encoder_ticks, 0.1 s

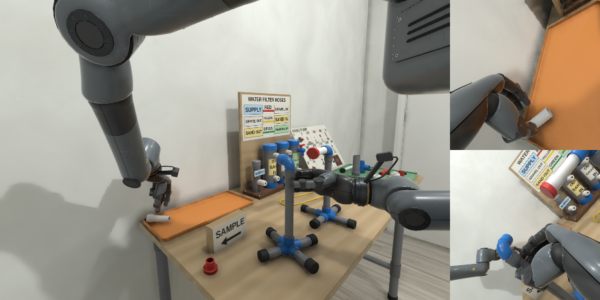R joints -7 17 -63 98 -3 10 94, 328 188 186, -17 99 0, 99 17 0, 14, tips 17 31 123, 25 61 124, 6 61 124, -14 61 121. L joints 21 82 -73 73 -2 3 86, 501 575 66, 2 16 -99, -100 7 0, 33, tips 17 -22 124, 26 -71 125, 6 -72 124, -13 -40 66. Torso joints 753. Camera -173 343 351, 99 1 -16, 1 -100 -4
1971,2243,1332,3169,2018,2159,3122,14,17,31,123,25,61,124,6,61,124,-14,61,121,2290,2986,1223,2873,2027,2079,3032,33,17,-22,124,26,-71,125,6,-72,124,-13,-40,66,753

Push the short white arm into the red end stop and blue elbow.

1972,2244,1331,3166,2019,2157,3123,0,23,74,100,23,34,112,6,46,117,-13,54,118,2275,2941,1243,2822,2028,2090,3009,33,17,-22,124,26,-71,125,6,-72,124,-13,-41,65,753
